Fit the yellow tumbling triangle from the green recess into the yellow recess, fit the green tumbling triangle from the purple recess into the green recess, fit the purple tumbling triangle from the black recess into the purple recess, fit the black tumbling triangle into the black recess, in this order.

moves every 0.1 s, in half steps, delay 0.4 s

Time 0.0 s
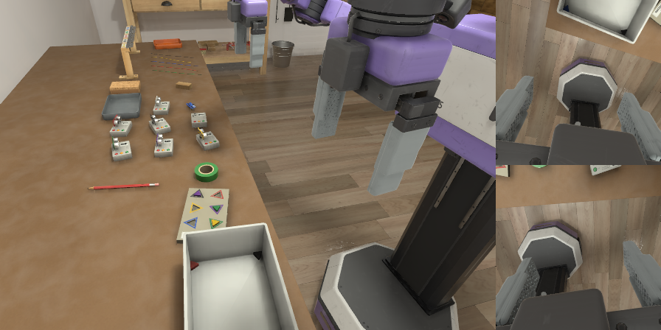C538 R502561435500600500465500594094e548540496 L529548316500600500465500594094e613497316

hold
R500506500 L500506500
R500520500e500520500 L500520500e500518500
R500538500e500536500 L500538500e500536500
R500548500e500548500 L500550500e500550500
R500546500e500548500 L500546500e500552500
R500534500e500538500 L500534500e500540500
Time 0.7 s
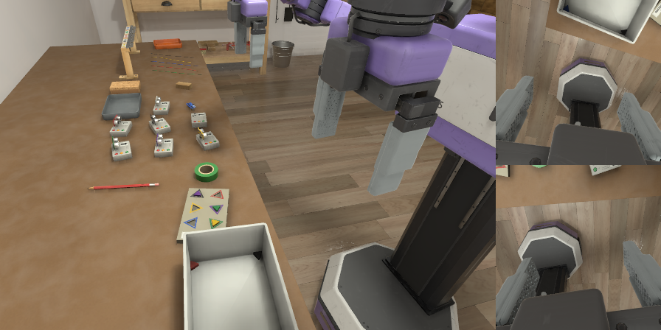C538 R502562435500600500465500594094e548541496 L529549316500600500465500594094e613498316

hold
hold
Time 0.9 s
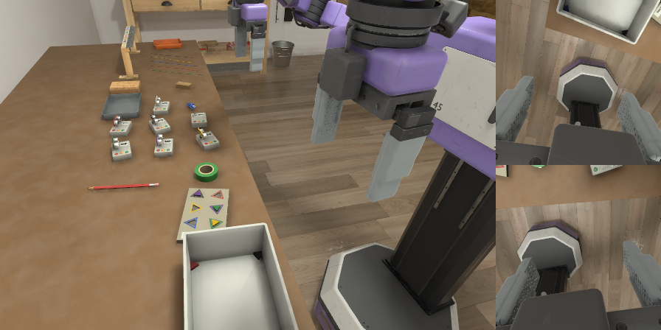C538 R502566435500600500465500594094e548545496 L529553316500600500465500594094e613502316

hold
hold
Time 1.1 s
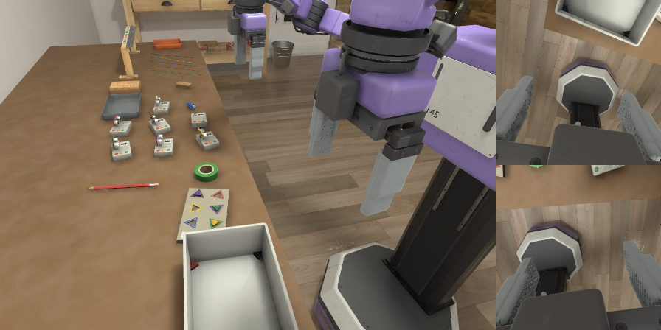C538 R502570435500600500465500594094e548550496 L529557316500600500465500594094e613507316

hold
R498508489500494500460
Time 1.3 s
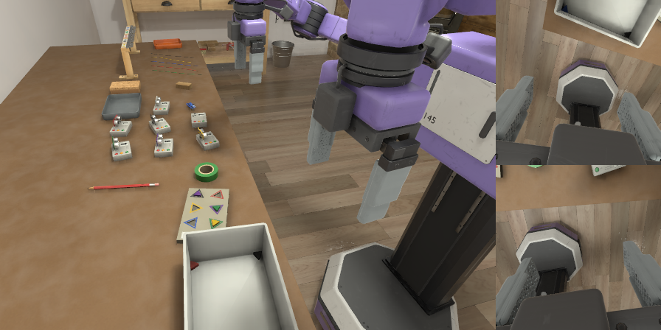C538 R502571435500600500465500594094e548550496 L529558316500600500465500594094e613507316

R497516477498488500460
R493530456498476502460
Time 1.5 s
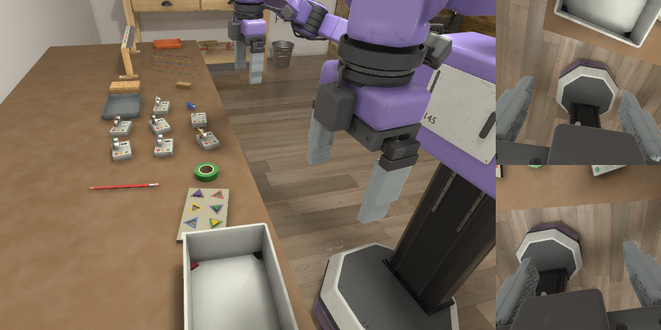C538 R502571435500600500465500594094e548550496 L529558317500600500465500594094e613507316

R486542440498466502470
R484550427496460501500
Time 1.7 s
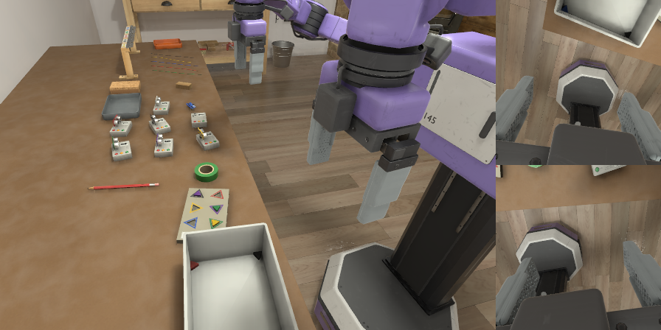C538 R502571434500600500464500593079e548550496 L529558317500600500465500594094e613507316

R483554423496458501500
R484554421495456503500
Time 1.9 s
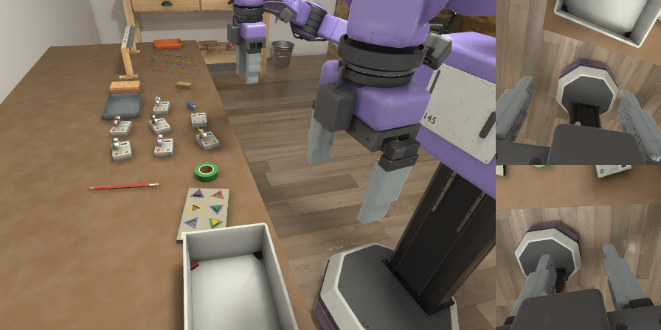C538 R502573431500600499458501591039e547551494 L529558317500600500465500594094e613507316

R484554421495456503500
R485554421495456503500
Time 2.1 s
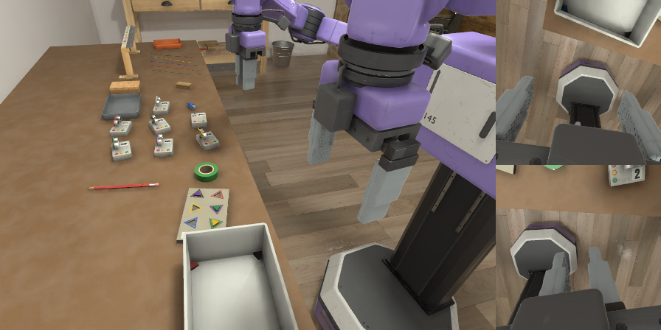C538 R500578425500600498447501585024e544553490 L529558316500600500465500594094e613507316

R485554421493456503500
R485554421493456503500
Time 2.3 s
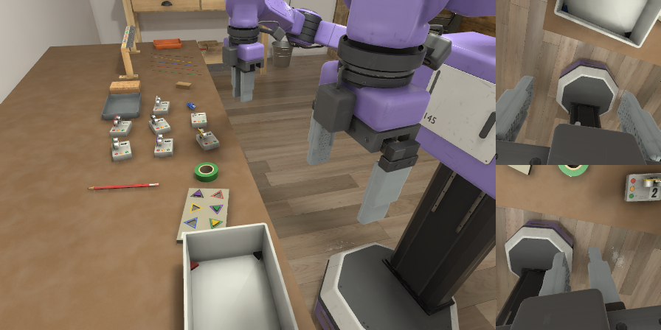C538 R498583418500600497437502577024e542555486 L529558316500600500465500594094e613507316

R484554421495456503500
R483554423495456503500
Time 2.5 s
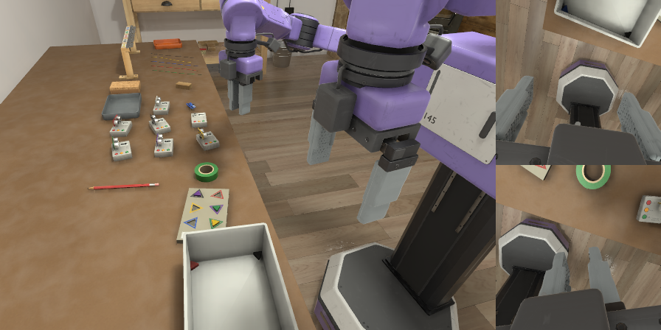C538 R497588411500600496427502568024e540557481 L529558316500600500465500594094e613507316

R484554421495456503500
R484554421495456503500
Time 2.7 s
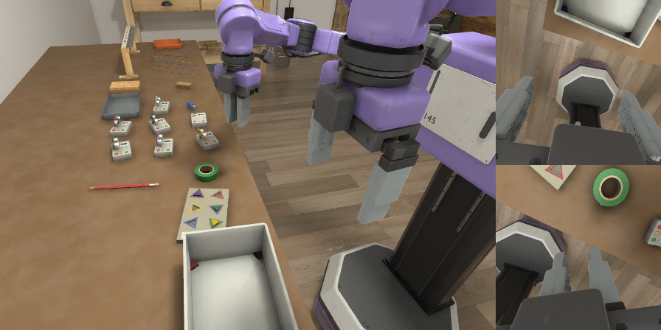C538 R496593404500600494418503557024e538560476 L529558316500600500465500594094e613507316

R484554421495456503500
R483554423495456503500
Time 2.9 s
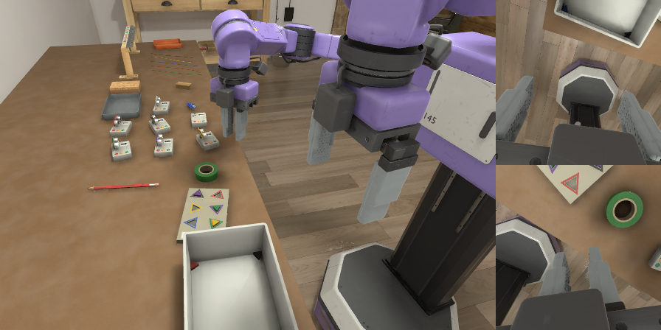C538 R494597397500600493411503546024e536561471 L529558317500600500465500594094e613507316

R485554423495456503500
R485554421493456503500
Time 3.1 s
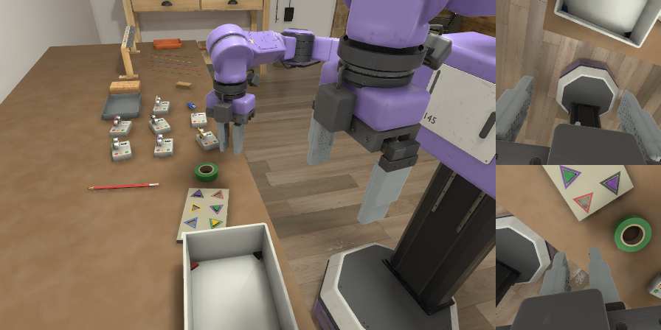C538 R493602390501600492406504533024e535563465 L529558316500600500465500594094e613507316

R484552421493456503500
R483552423495456505500
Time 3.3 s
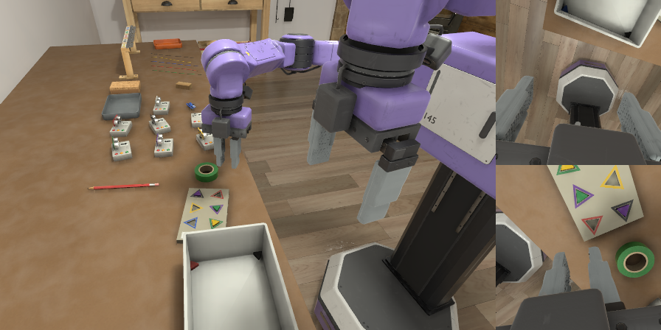C538 R491607383502600491402503520024e535565458 L529558316500600500465500594094e613507316

R484550427495458505500
R488540440495468505500
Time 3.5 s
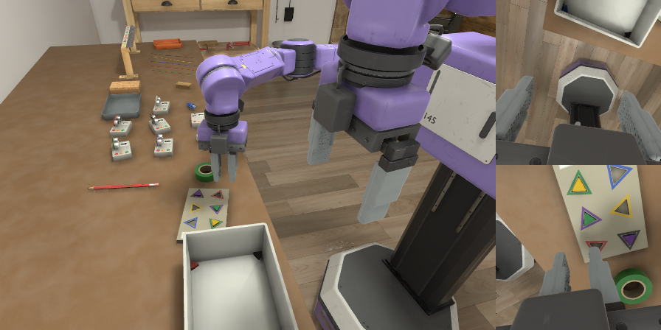C538 R490612376503599490400503506024e535566451 L529558316500600500465500594094e613507316

R490526457495478503500
R494514478497488504500
